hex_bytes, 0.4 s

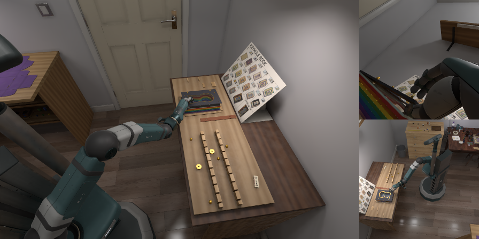R 45 720 705, 52 51 68, 32 -86 40, 20, tips 16 28 124, 24 63 126, 7 64 125. Base. Camera 811, -1 77 63, 100 2 0

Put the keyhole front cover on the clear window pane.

8057696CB8307F87F5BB57FA81180B800800800800800800800800800
